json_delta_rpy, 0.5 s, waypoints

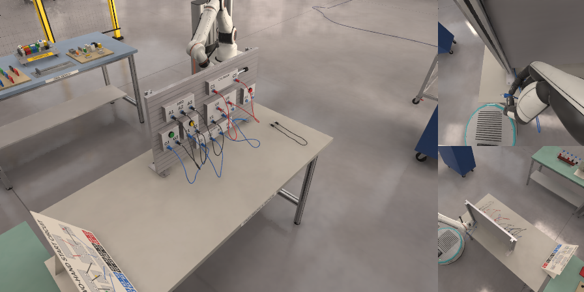R 385 -394 199, -25 67 -70, 84 -21 -49, 0, tips 25 52 155, 27 78 157, 9 64 89, -15 61 80, -31 59 72. Base. Camera 1537 -1671 1093, -53 57 -63, 73 68 1

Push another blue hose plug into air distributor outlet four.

{"arm": {"position": {"x": 3.7, "y": 55.5, "z": 108.9}, "rotation": {"roll": 4.6, "pitch": 13.1, "yaw": -7.2}, "thumb": {"thumb_x": 0.8, "thumb_y": 10.2, "thumb_z": -5.1}, "index": {"index_x": 1.4, "index_y": -9.4, "index_z": -5.2}, "middle": {"middle_x": 0.0, "middle_y": 0.0, "middle_z": -0.1}, "ring": {"ring_x": -0.3, "ring_y": 0.5, "ring_z": -0.4}, "little": {"little_x": 0.7, "little_y": -0.1, "little_z": 0.0}}}
